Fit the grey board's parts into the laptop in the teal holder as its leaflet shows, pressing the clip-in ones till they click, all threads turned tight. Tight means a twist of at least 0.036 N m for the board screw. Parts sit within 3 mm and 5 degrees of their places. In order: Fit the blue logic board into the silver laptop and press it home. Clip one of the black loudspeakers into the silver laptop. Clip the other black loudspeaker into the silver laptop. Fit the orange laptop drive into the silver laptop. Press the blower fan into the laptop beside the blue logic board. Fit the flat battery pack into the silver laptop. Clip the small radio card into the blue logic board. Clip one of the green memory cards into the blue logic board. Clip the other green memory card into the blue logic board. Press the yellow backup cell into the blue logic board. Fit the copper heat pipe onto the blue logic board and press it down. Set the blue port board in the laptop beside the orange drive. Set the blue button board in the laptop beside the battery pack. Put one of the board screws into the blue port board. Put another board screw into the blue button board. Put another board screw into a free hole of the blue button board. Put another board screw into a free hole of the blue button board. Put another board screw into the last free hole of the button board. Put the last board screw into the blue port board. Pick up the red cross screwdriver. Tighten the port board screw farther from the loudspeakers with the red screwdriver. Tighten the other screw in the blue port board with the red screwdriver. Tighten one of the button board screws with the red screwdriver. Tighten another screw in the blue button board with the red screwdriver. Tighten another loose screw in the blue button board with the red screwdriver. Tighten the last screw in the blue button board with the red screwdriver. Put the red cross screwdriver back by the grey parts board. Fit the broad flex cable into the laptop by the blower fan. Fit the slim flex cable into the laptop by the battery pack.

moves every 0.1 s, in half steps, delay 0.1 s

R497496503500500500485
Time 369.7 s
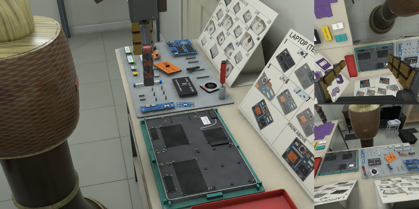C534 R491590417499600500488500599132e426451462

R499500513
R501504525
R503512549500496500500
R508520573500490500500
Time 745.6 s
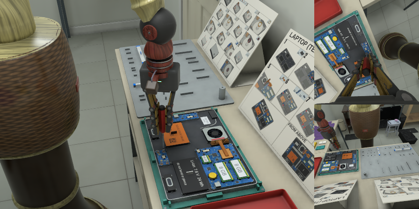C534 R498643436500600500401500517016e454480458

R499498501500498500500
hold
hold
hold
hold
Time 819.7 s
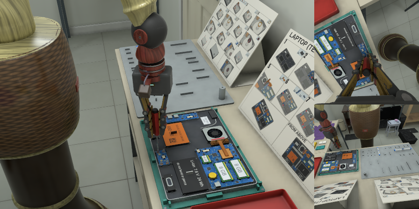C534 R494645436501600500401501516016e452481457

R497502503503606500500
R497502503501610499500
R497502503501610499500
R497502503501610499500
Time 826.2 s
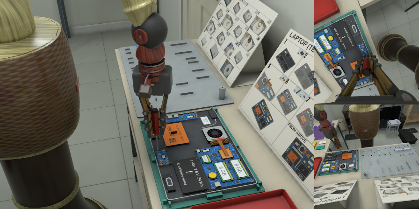C534 R494645436500600500401500513016e452481457

R499496499
R499496501
R499496504
R497498506
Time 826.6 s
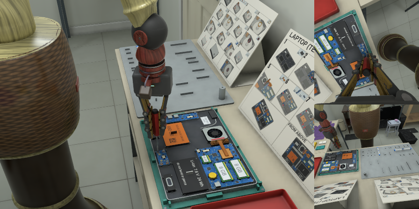C534 R494645436500600501401500513016e452481456

R494498503
hold
R497500500500506500500
R499500501501542501500
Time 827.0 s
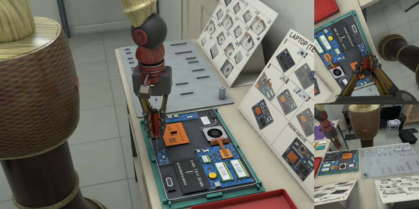C534 R494645436501600500401501513016e452481457

R499498501501582501500
R497498503500606500500
R497498503500610500500
R497498503501610499500
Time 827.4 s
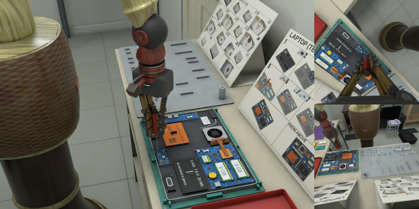C534 R494646436500600500418500558016e452481457

R497498503501610499500
R497498503503610500500
R499498501503610500500
R499498501503610500500
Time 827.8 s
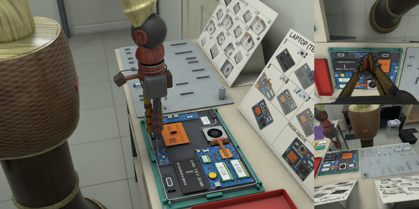C534 R494646436501600500483500599016e452481457

R497498503500606500500
R497496503500474500500
hold
hold
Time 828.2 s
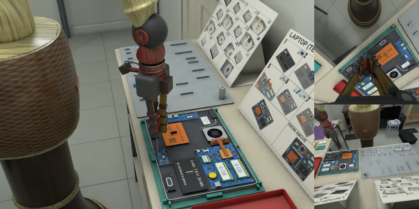C534 R494646437500600500533500594016e453481457

R499496501500488500500
hold
R499492501
R499482499500498500500
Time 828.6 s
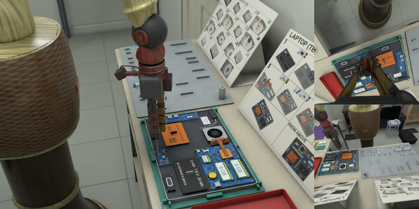C534 R494646436500600500511500599016e453481457

R498474496501490499500
R500472492500472500500
R500484489500450500500
R504490484500432500500
